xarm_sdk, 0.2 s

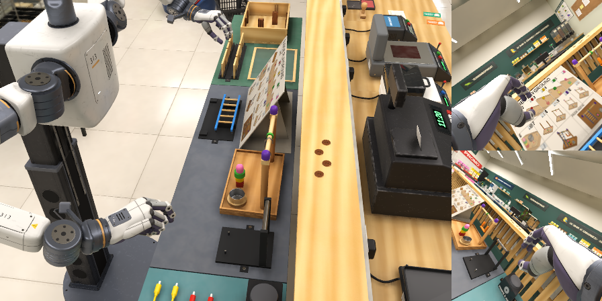R 399 -420 1113, 50 41 -76, 58 49 65, 26, tips 15 26 125, 24 67 126, 6 68 125, -10 40 66, -21 39 59. L 394 501 1115, 60 -22 -77, -72 26 -64, 26, tips 14 -26 124, 23 -67 125, 6 -67 125, -10 -40 66, -21 -39 60. Camera 662 -1072 1887, -13 76 -64, 99 15 -2
right.set_servo_cartesian([398.8, -420.3, 1113.4, 139.8, 0.1, 130.0])
right.set_gripper_position(231)
right.move_thumb(14.9, 26.3, 124.7)
right.move_index(24.0, 67.2, 125.7)
right.move_middle(6.4, 67.6, 125.0)
right.move_ring(-9.6, 40.3, 66.0)
right.move_little(-21.0, 38.9, 59.4)
left.set_servo_cartesian([394.2, 501.1, 1114.8, -140.0, -0.3, -109.9])
left.set_gripper_position(231)
left.move_thumb(14.5, -26.2, 124.0)
left.move_index(23.2, -67.4, 124.9)
left.move_middle(5.8, -67.1, 124.9)
left.move_ring(-9.8, -39.9, 65.7)
left.move_little(-21.4, -38.7, 59.7)

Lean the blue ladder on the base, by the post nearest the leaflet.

right.set_servo_cartesian([377.8, -439.5, 1113.3, 139.8, 0.1, 127.1])
right.move_thumb(15.0, 26.3, 124.7)
right.move_index(24.0, 67.1, 125.7)
right.move_middle(6.9, 67.9, 125.2)
right.move_ring(-9.6, 40.3, 66.2)
right.move_little(-20.8, 39.1, 58.5)
left.set_servo_cartesian([418.4, 481.0, 1114.8, -140.0, -0.3, -112.7])
left.set_gripper_position(232)
left.move_thumb(14.5, -26.8, 124.1)
left.move_index(23.2, -67.5, 124.9)
left.move_middle(5.8, -67.2, 124.9)
left.move_ring(-9.9, -39.9, 65.9)
left.move_little(-21.2, -38.7, 59.7)
